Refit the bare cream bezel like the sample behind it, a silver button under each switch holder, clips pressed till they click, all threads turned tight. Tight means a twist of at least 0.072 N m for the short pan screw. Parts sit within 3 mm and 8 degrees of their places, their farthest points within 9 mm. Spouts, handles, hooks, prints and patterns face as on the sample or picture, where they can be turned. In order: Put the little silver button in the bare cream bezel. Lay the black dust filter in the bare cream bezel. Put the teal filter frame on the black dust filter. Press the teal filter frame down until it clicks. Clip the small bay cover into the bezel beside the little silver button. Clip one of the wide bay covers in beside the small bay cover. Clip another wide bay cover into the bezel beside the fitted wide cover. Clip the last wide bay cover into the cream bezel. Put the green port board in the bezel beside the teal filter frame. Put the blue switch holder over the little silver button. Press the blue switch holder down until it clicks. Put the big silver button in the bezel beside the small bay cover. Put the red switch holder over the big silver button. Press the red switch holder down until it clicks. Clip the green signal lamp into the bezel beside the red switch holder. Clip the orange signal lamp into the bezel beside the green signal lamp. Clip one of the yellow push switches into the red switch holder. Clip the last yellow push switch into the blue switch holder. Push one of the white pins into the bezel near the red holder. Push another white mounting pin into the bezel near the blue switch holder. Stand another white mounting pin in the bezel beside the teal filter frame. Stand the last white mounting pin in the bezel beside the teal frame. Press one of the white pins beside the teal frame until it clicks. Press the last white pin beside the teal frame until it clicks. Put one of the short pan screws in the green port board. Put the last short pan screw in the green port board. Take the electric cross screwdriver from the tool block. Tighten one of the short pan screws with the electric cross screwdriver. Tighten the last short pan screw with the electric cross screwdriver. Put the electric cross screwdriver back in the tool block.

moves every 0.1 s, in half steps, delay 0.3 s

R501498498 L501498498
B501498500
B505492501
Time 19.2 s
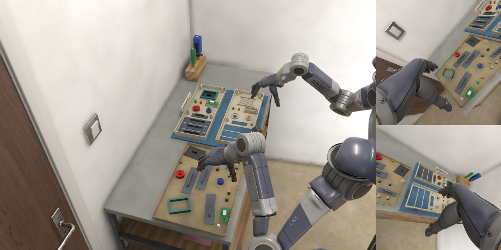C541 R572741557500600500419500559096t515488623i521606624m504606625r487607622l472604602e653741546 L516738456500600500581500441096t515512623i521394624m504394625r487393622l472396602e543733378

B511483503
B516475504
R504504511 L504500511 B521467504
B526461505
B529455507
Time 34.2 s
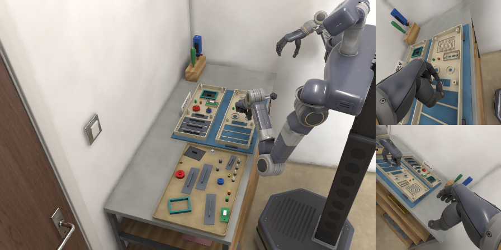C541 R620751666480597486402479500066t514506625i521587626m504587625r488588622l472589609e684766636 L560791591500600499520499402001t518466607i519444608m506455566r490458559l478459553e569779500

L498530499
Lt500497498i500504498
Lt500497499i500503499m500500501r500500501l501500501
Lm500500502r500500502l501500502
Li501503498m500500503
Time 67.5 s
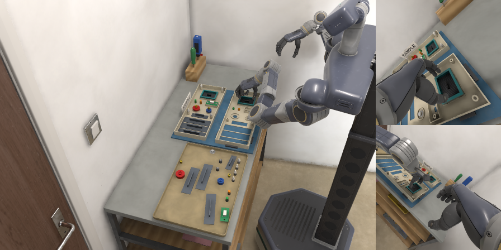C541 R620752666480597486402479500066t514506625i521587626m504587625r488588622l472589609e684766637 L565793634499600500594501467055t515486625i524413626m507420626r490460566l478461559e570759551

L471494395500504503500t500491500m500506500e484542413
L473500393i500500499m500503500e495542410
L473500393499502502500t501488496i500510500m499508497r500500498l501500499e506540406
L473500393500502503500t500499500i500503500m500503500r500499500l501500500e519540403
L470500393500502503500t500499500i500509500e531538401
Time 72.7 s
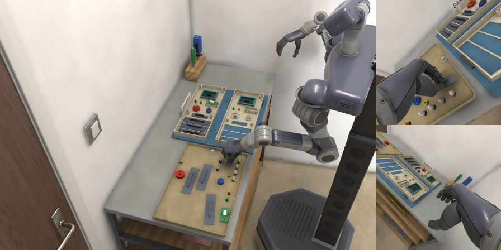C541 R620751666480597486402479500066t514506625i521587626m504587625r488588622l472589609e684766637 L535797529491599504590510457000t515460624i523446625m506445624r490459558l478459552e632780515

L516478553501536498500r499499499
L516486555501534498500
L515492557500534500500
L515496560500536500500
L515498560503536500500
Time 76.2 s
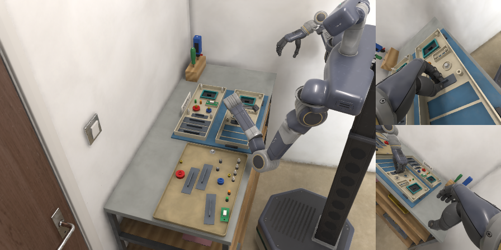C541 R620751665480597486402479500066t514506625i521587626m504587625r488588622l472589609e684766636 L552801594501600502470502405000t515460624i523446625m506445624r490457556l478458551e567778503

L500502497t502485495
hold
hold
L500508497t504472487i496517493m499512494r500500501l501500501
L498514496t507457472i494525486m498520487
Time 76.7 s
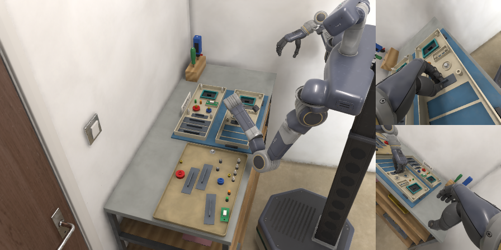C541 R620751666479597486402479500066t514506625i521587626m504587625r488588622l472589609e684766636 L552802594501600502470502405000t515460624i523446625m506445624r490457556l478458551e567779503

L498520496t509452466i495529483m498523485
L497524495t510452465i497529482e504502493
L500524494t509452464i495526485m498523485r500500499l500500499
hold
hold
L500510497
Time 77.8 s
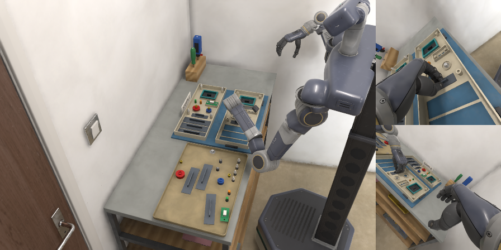C541 R620752666480597486402479500066t514506625i521587626m504587625r488588622l472589609e684766636 L551802594502600502470502405000t515458624i523446625m506446624r490457556l478458551e567778502

Lt500503499i500497500m500496500
Lt500507500i500495500m500494500r500500503l500501504
Lt500505500i500497500m500497500r500501504l500501503
Lt500503501r500502507l501502506
Ll500501503
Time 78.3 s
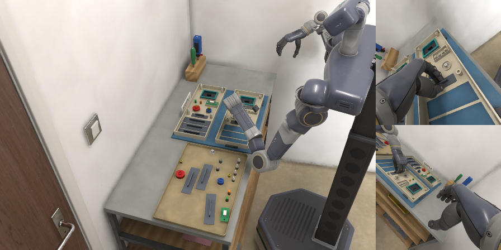C541 R620751666479597486402479500066t514506625i521587626m504587625r488588622l472589609e684766636 L552802594501600502470502405007t515463623i523442625m506441625r490457556l478458551e567778502

Lr500499503l500500503
Lm500500501r500500502l500500502
Lr500500502l501501502
L501496498l501500501
L501474498500498500500r500501501l501500501
L498450493500492500500i501499500r500501501l500500501
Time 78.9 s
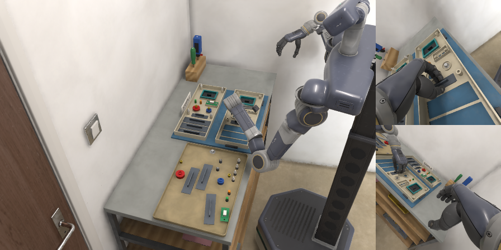C541 R620751666480597486402479500066t514506625i521587626m504587625r488588622l472589609e684766636 L552802594501600502470502405013t515467624i523440625m506439625r490459564l478460558e567778502

L490440468501480498500
L482440440501470498500
L475456418503464500500
L471476405502464501500
L469490398500464500500
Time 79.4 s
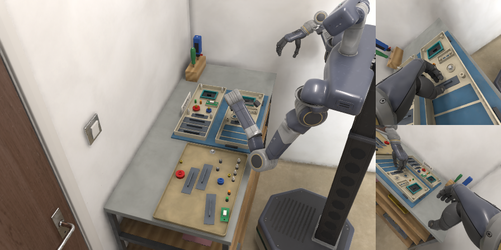C541 R620751666480597486402479500066t514506625i521587626m504587625r488588622l472589609e684766636 L551793592501600502477503403014t515467624i524439625m506439626r490460566l479461560e565778502

L469496398500462500500
L467500399500462500500
L467502399500464500500
L466502398500464500500
L467502396500462500500
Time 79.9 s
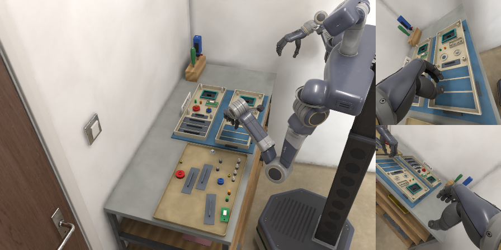C541 R620751665479597486402479500066t514506625i521587626m504587625r488588622l472589609e684766636 L542786567500600505511505401014t515467624i524439625m506439626r490460566l478461560e583784494

L469502398500462500500
L467500399500464500500
L467500399499464502500
L467500399500462503500
L467500399502462501500
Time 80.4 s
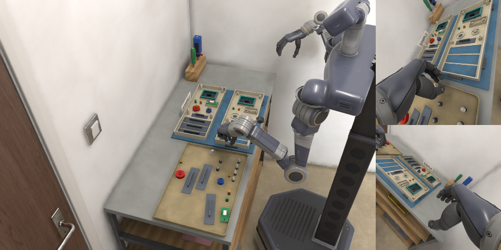C541 R620751665480597486402479500066t514506625i521587626m504587625r488588622l472589609e684766636 L533786540498600506545506411014t515467624i524439625m506439626r490460566l478461560e598787497

L467500399500464500500
L467500399499464502500
L467502399500462503500e491498482
L469500400500462503500
L469500400499464502500
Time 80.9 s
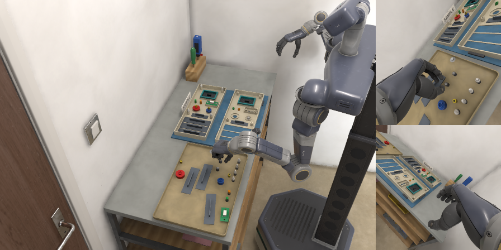C541 R620751665480597486402479500066t514506625i521587626m504587625r488588622l472589609e684766636 L524786513495600506573507432014t515467624i524439625m506439626r490460566l478461560e600787498

L468504402500464500500
L468508402500462503500
L471518405500462503500
L474528413499466502500
L482538438499474502500
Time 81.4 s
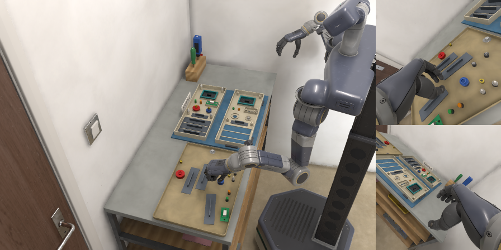C541 R620751665479597486402479500066t514506625i521587626m504587625r488588622l472589609e684766636 L514787486492600504592509461014t515467624i524439625m506439626r490460566l478461560e596786492

L490544465499484502500
L497530485
hold
hold
hold
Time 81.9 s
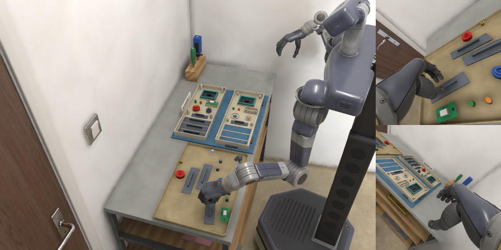C541 R620751665480597486402479500066t514506625i521587626m504587625r488588622l472589609e684766636 L508795467490600502599510487014t515467624i524439625m506439626r490460566l478461560e595786492

hold
hold
L502500501
hold
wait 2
L501514498
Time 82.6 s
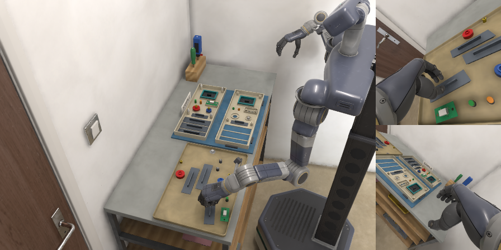C541 R620751665480597486402479500066t514506625i521587626m504587625r488588622l472589609e684766636 L508796467490599501599510488014t515467624i524439625m506439626r490460566l478461560e596786492

L501526498
L501528498500498500500
L501524498
L500514500
hold
L501502498
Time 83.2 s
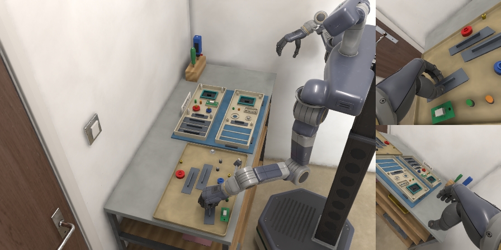C541 R620751665480597486402479500066t514506625i521587626m504587625r488588622l472589609e684766636 L508801467490600501599510488014t515467624i524439625m506439626r490460566l478461560e597786494

Lt500496500i500504500m500505500
Lt500495500i500505500m500506500
Lt500495500i500505500m500506500
Lt500495500i499505500m500506500
Lt500495500i499505500m500501499
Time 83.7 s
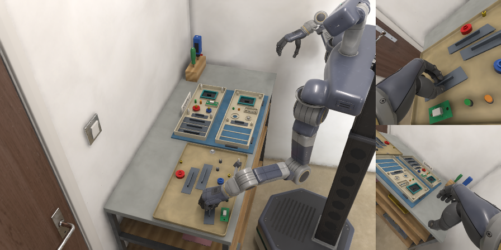C541 R620751665480597486402479500066t514506625i521587626m504587625r488588622l472589609e684766636 L508802467490600501599510488010t515466625i524441625m506441626r490460566l478461560e598786495

Lt500494500i500503500
Lt500495498i499503499m500505498
Lt501487495i498507497m499510497r500499498l500500498
Lt502479491i497511495m499513495r500500497l501500497
Lt503477490i498511495m499512494r500500497
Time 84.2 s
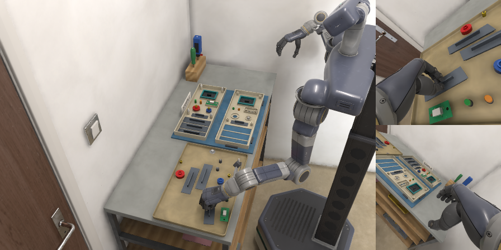C541 R620751665480597486402479500066t514506625i521587626m504587625r488588622l472589609e684766636 L508802467490599501599510488001t515461625i524445626m506444626r490460566l478461560e598786495

Lt503477490i498511496m499512494r500500497l501499497
Lr500500497
Li497511495r500500497l500500498
Lr500500497l500500498
hold
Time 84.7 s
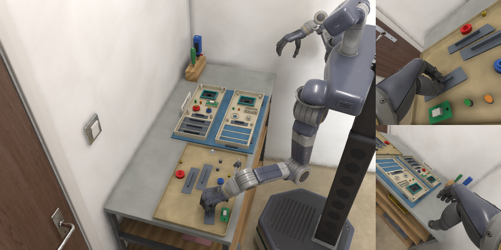C541 R620751665480597486402479500066t514506625i521587626m504587625r488588622l472589609e684766636 L508802467490600501599510488000t515460624i524447626m506447626r490460562l479460556e598787495

L500498497r500499497l500499498
L500482497
L502462501500504500500
L507442516500514500500r499499499l500499499
L514432533500524500500
L520444554502530501500
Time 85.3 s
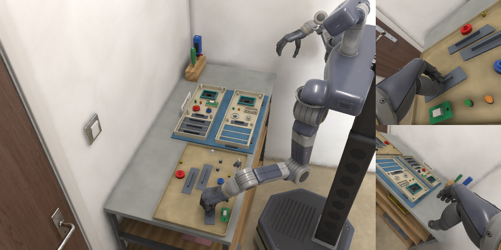C541 R620751665480597486402479500066t514506625i521587626m504587625r488588622l472589609e684766636 L507801467490600501599510488000t515460624i523446625m505447626r490459557l479459552e597786495

L524462570502534501500r500499499
L528478581501536498500
L530488583501536498500e512502508
L531494581500536500500e515502510
L531498581500536500500
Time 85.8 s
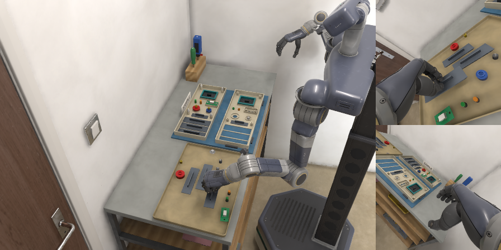C541 R620751665480597486402479500066t514506625i521587626m504587625r488588622l472589609e684766636 L511787478490599503594511467000t515460624i523446625m505447626r490458557l478458552e594786491

L530500583503536500500
L530500583503536500500
L530500583500536500500
L530500583500536500500t502477490r500499500l500500499
L528498581500536500500
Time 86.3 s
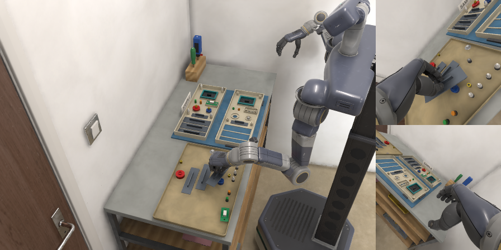C541 R620751665480597486402479500066t514506625i521587626m504587625r488588622l472589609e684766636 L520786501492599506577510437000t515460624i523446625m505447626r490458556l478458551e597786495

L528498581501536498500
L528500581503536500500
L531500581502536501500
L531498581500536500500
L528498581500536500500
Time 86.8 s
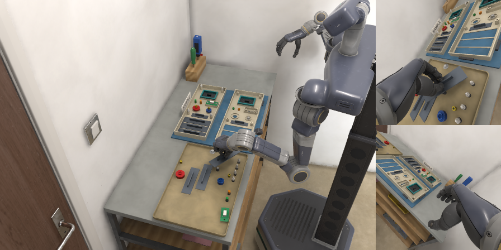C541 R620751665480597486402479500066t514506625i521587626m504587625r488588622l472589609e684766636 L528785524495600508552509415000t515460624i523447625m505447626r490457556l478458551e598787496

L528500581503536500500e467494483
L530500583503536500500
L528500581500534500500
L530498583502534501500
L528502581503536500500
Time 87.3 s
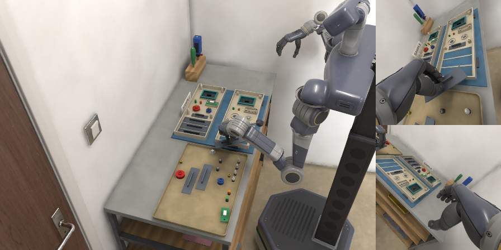C541 R620751666480597486402479500066t514506625i521587626m504587625r488588622l472589609e684766636 L536786547498600509520510402000t515460624i523447625m505447626r490457556l478458551e593786494

L529506580501536498500
L528514579503534500500
L525522573503532500500
L519534552502524501500
L511538530502514501500
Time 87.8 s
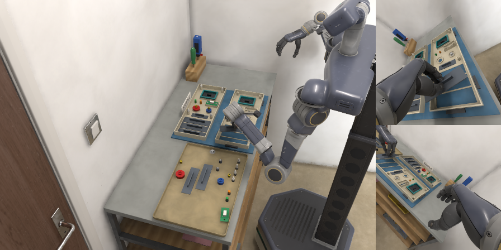C541 R620751665480597486402479500066t514506625i521587626m504587625r488588622l472589609e684766636 L544786570502600509486509401000t515460624i523447625m505447626r490457556l478458551e577782493

L508526512
hold
hold
hold
L498498499500502500500
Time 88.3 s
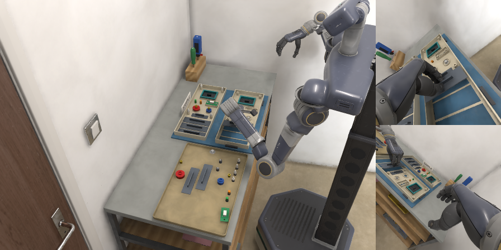C541 R620751666480597486402479500066t514506625i521587626m504587625r488588622l472589609e684766636 L549794583503600509468510406000t515460624i523447625m505447626r490457556l478458551e572780497

hold
L500504497502502501500
L498516496500506503500
L497522497500506503500
L498524499t501477490
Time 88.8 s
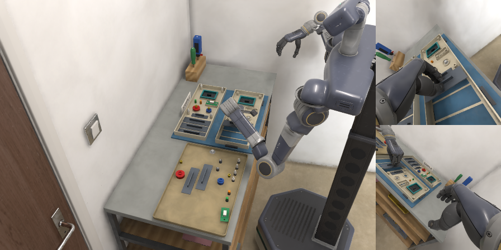C541 R620751666480597486402479500066t514506625i521587626m504587625r488588622l472589609e684766636 L548794583503600509467510406000t515460624i523447625m505447626r490457556l478458551e571780497

L500520497
L501514498
L501508498
L500504500
L498502499
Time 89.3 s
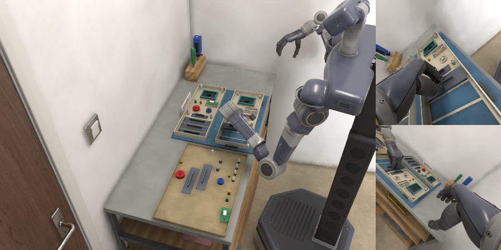C541 R620751666480597486402479500066t514506625i521587626m504587625r488588622l472589609e684766636 L548800583502600510464510407000t514460624i523447625m505447626r490457556l478458551e574781497

L501502496
hold
hold
L500500497
hold
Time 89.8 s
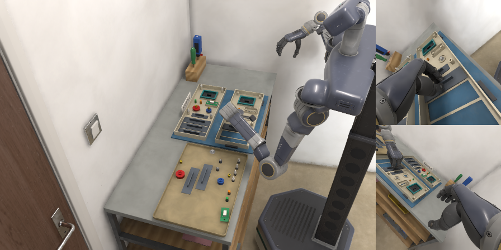C541 R620751665479597486402479500066t514506625i521587626m504587625r488588622l472589609e684766636 L548801583502600510464510407000t514460624i523446625m505447626r490457556l478458551e574782497

hold
L500506497t504464481i496518492m500518490l501500501
L498514496t508451465i494526486m499526483
L498518496t508450463i492527485m498526482e502500494
L500524494
Lt509451463m497527481
hold
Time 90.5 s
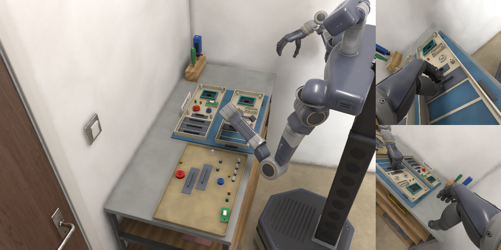C541 R620751665479597486402479500066t514506625i521587626m504587625r488588622l472589609e684766636 L548801583502599510464510407000t515459624i526447625m506447626r490457556l478458551e575782497

hold
L501530496
L500534494
hold
hold
hold
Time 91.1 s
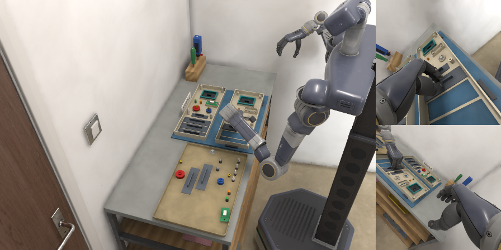C541 R620751665479597486402479500066t514506625i521587626m504587625r488588622l472589609e684766636 L548802583501599511464511407000t515458623i524446626m507447626r490457556l478458551e575781496

L501516498
L502500501t506461476i494522489m498522487
L502496501t502485494i498508497m499508496
L501496498t500500499i500499500m500499500
Lt500501499i500497500m501498500
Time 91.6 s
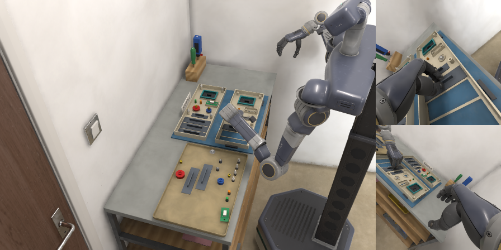C541 R620752665479597486402479500066t514506625i521587626m504587625r488588622l472589609e684766636 L548802583502599510464510407000t515458623i524446626m507447626r490457556l478458551e574781496

Lt500501499i500496500m500497500
Lt500502500i500496500m500496500
L501498498t500507500i500495500m500494499r500502503l500501501
Li499497500r500501503l500502505
Lt500504501m500498500r500502506l500501504
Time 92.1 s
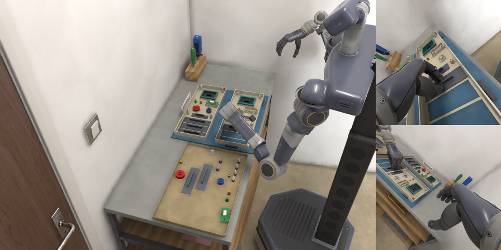C541 R620751666480597486402479500066t514506625i521587626m504587625r488588622l472589609e684766636 L548801583502600510464510407004t516462623i524443626m507444626r490457556l478458551e574781496

Lr500501504l500501503
Lt500499501l500500502
Lr500500502
Lr500500502l501500502
Lr500500502
